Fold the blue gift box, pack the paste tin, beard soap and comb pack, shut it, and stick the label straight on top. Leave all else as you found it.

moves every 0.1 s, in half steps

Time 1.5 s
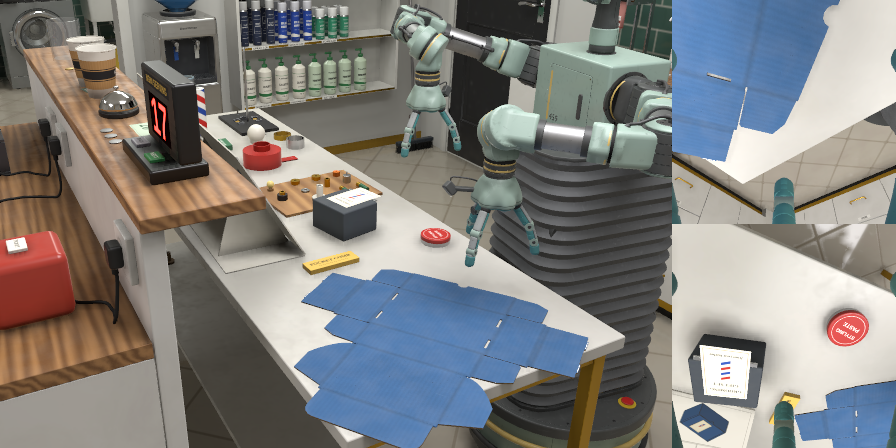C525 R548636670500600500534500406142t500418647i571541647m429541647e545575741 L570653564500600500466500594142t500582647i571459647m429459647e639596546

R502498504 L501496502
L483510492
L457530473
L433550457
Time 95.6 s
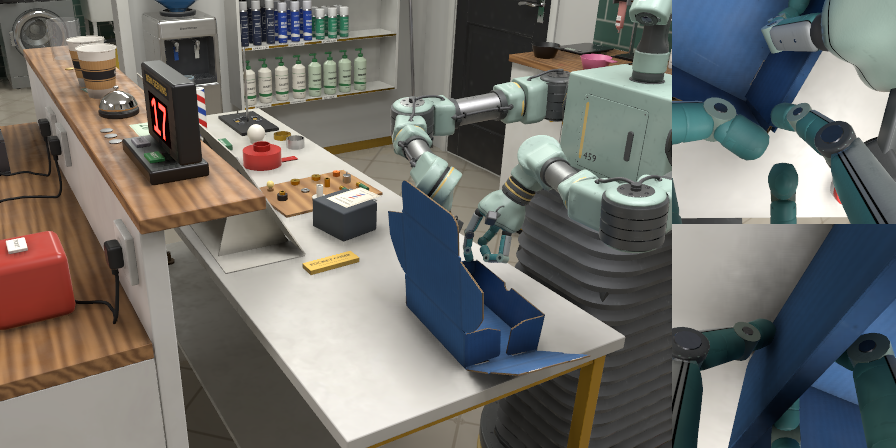C525 R541678562499600500537500407006t500485644i506506642m494506641e536610631 L562661570451587504413451501011t500498647i517490609m484490608e608609500

L501544502
L501546502
Ri498497498 Lt500504503
Lt500505503
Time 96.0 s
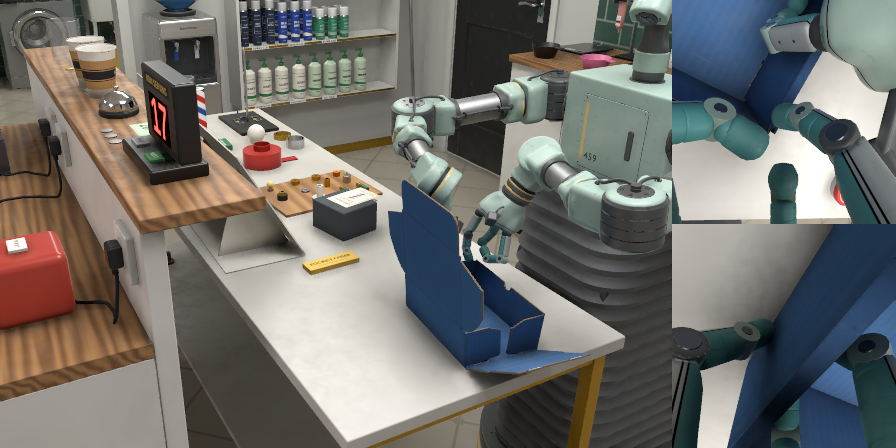C525 R541678562499600500537500407006t500485644i506506642m494506641e536610631 L561662570451587505413451501010t500499646i517490609m484490608e608609500

hold
Ri499497499 Lt500504504
hold
hold
hold
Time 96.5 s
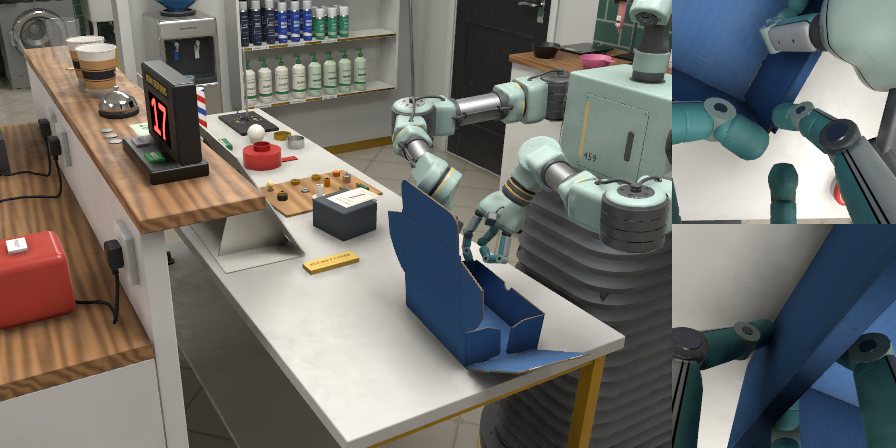C525 R541679562499600500537500407006t500485644i506506642m494506641e536610631 L561662570451587505413451501010t500499646i517490609m484490608e608609500

R500504500t500504498m500498500 Lt500505504
Rt500503499i501499501m498499501 L502544499
Rt500502499i502499501m497500501
Ri503500501m497500501
Rt500501500
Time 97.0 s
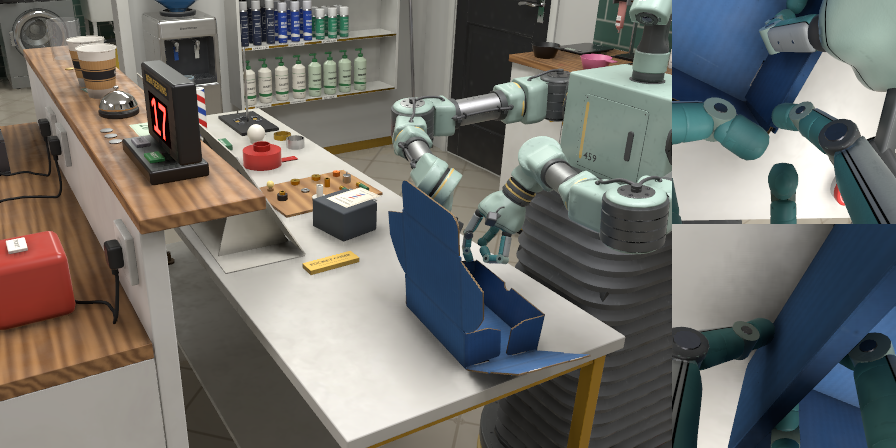C525 R542679562500600500537500407009t500484644i508507643m491507642e536610631 L562662570451587505413451501010t500499646i517490609m484490608e608609500

Rt500502500m499499501 Lt500506505
Ri501499501
Rm500500501
Lt500507505
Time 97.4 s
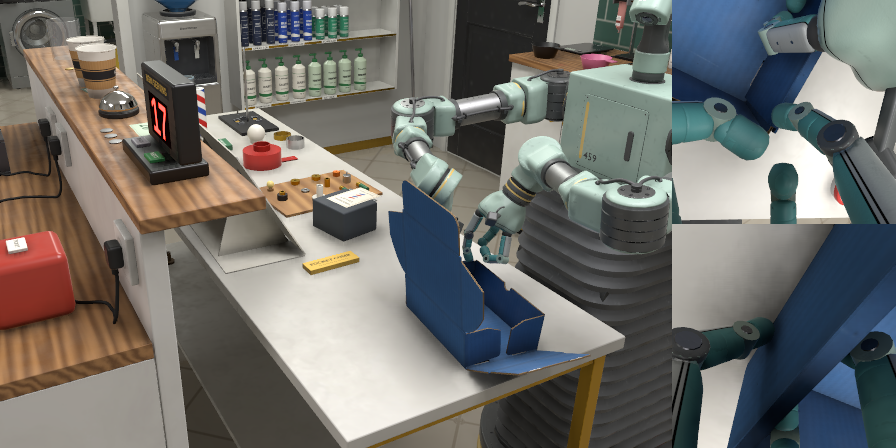C525 R542679562500600500537500407010t500484645i509507644m491507644e536610631 L562662570451587505413451501010t500499646i517490609m484490608e608609500

Ri499500500m501499500
Rm500498500
L501540502
Ri501498500 L501522502
L501504502t500507504
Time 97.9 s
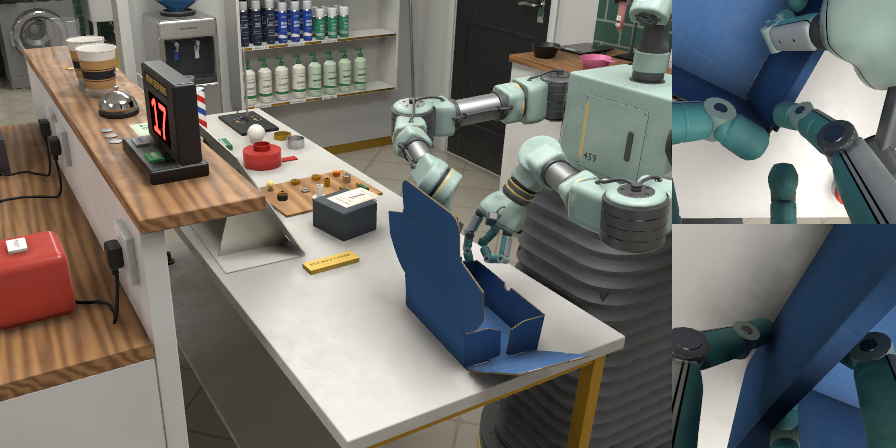C525 R542679562500600500537500407010t500484645i509507644m491507644e536610631 L562662570452587504412452501010t500500647i517490609m484490608e608609500

L498486501t500507504
Ri500499500m499499500 L498472501t500507504
L499470503t500506503
Rt500502500 Lt500496497
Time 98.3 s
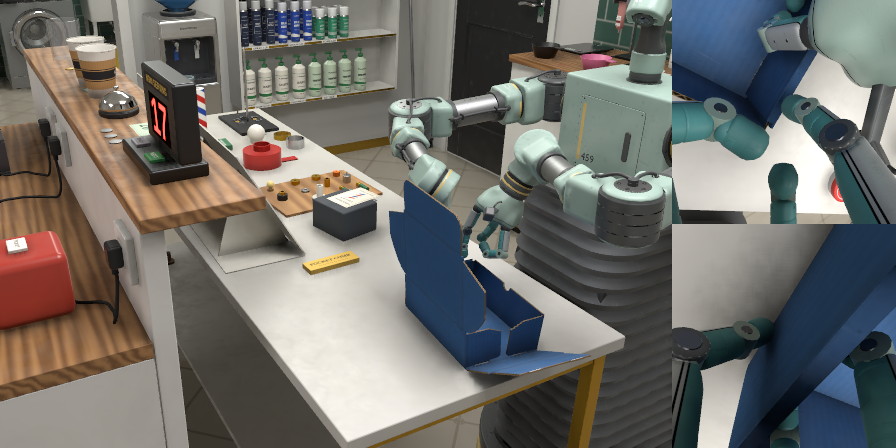C525 R541679562500600500537500407010t500484645i509507644m491507644e536610631 L561659570454589504411454500014t500507651i517490609m484490608e607606500

hold
Lt500494496
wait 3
L503498501
L504498500
Rt500503499i499499500m500498500
